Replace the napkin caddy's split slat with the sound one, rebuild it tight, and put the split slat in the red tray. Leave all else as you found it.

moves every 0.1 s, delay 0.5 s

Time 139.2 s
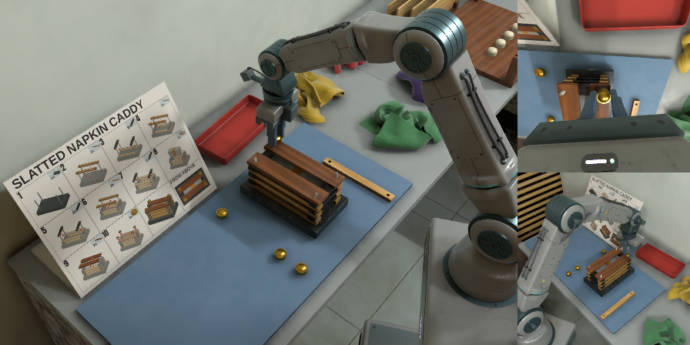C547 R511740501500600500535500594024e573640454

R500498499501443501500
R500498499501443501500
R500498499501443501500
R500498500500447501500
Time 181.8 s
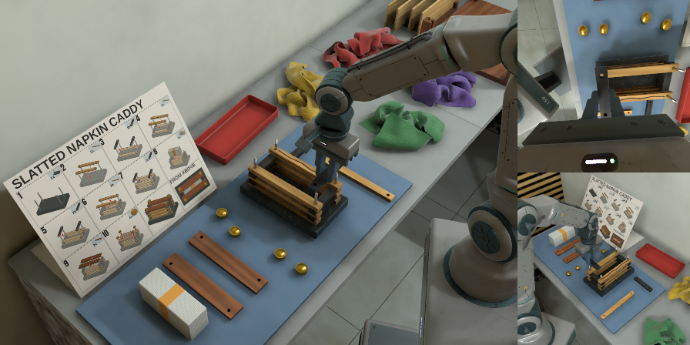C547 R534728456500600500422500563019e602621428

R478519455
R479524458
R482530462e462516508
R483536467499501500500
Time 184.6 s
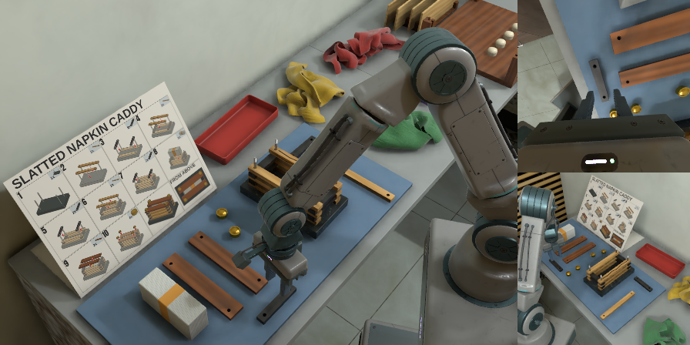C547 R511750412499600500445499583036e574631431

R511489551500524499500
R511492552500524499500
R511494552500524500500
R512496552500524500500
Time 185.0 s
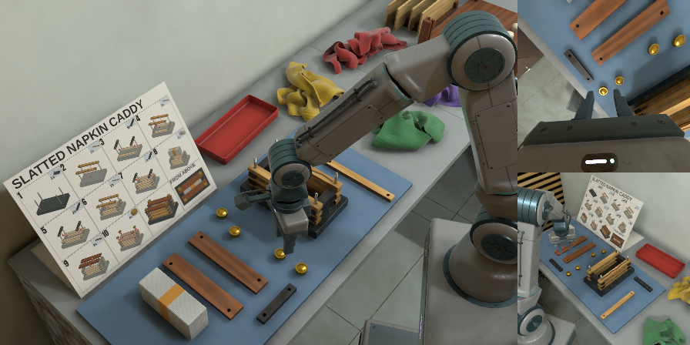C547 R515739430500600500477500597036e585626431

R512497552501523500500
R511499551501523500500
R512500550500523500500e500505518
R511502545500521500500
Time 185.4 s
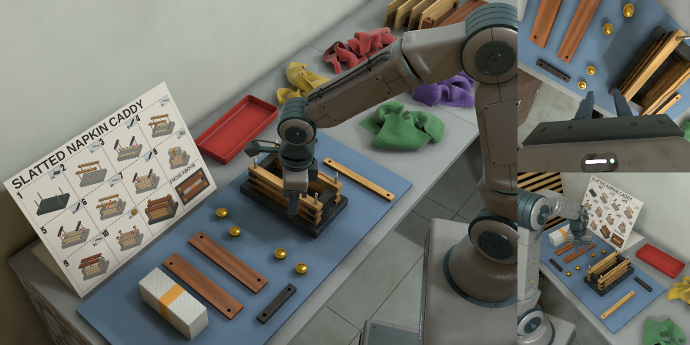C547 R520734452500600500512500599036e589625434

R508505536500517500500
R504507522500511500500
R502507510
R501506502
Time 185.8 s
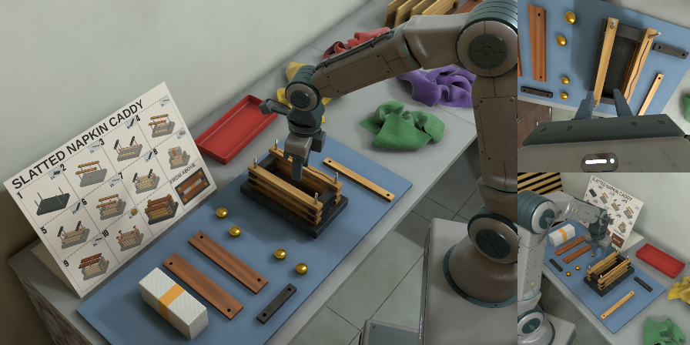C547 R525733473500600500545500589036e590627440

hold
hold
R500500500
hold
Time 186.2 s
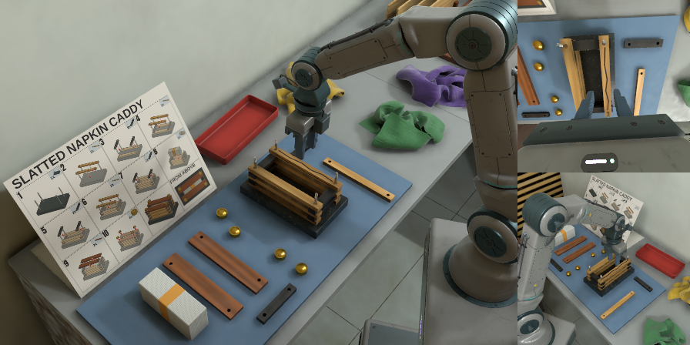C547 R528735486500600499563501578036e589629445

hold
R500508501
R501516502
R500523501
R500524500
R500520500
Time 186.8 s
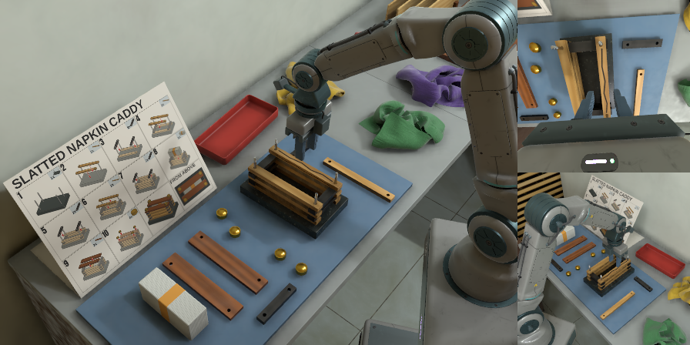C547 R528737486500600500563500578036e588629445

R501514500
R500507500
hold
R500500500
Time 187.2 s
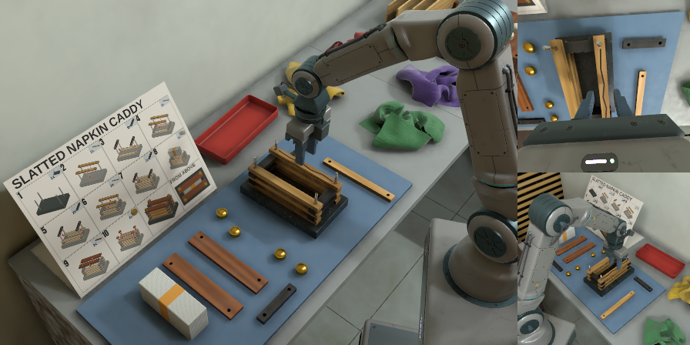C547 R528742487500600500563500578036e586631448

hold
R500500500501501500464
hold
R500500500500500500500
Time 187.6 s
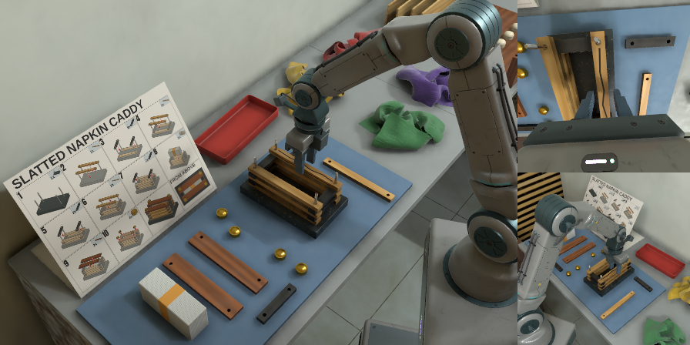C547 R528749487500600500563500578036e583633450

hold
R500498500
R500488500
R500476500
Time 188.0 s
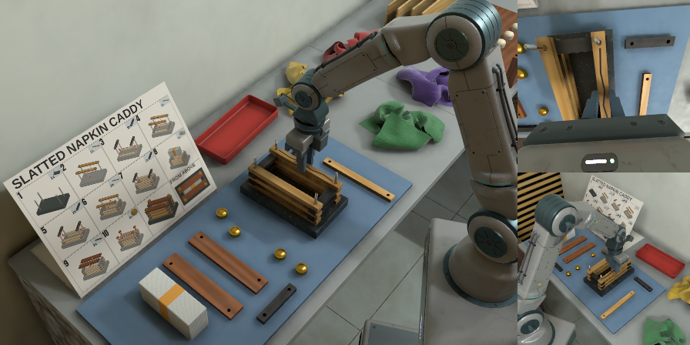C547 R528749487500600500563500577019e583633450

R500462500
R498454503500502500500
R488463515500510500500
R477479530499520500500
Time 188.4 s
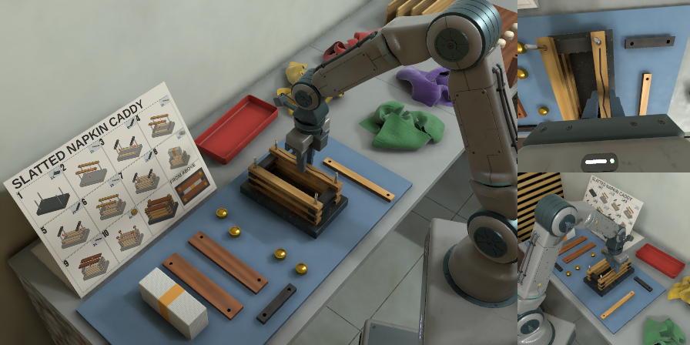C547 R528748487500600500563500577019e583632450

R468494541499527499500
R466500545500529500500
R465504545501529501500
R465506546500530501500e468533530
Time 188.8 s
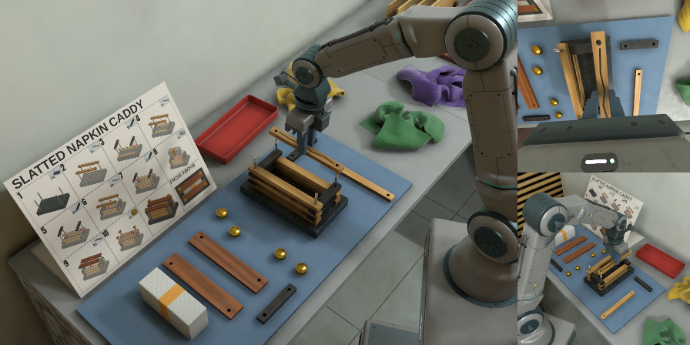C547 R528732488499600501565500576019e588628445

R465510545500530501500e467539530
R466513545500530501500e467544528
R466517543500529501500e466551527
R467521542501529500500e467558528
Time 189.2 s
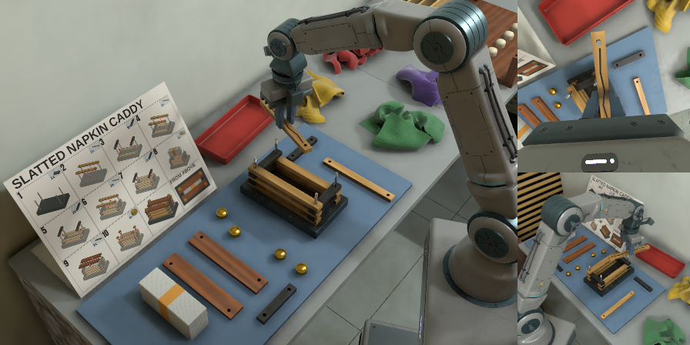C547 R513729507500600500591500540019e575639455

R471529538501529500500e471565527
R475535533500529501500e475572525
R482541525500527501500
R488543516500524501500
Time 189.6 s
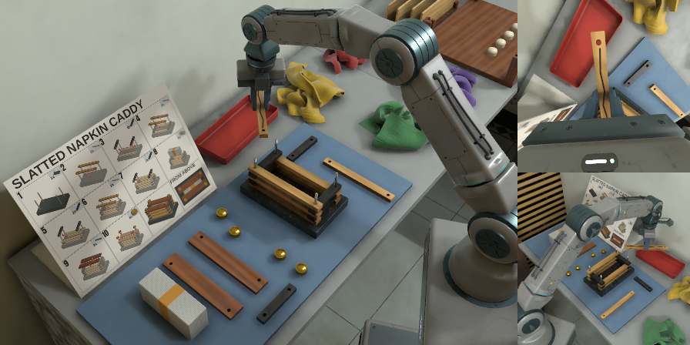C547 R500733524500600500600500503019e565652465

R493536508500518501500
R497525504500511501500
R499513501
R500504500500501500500
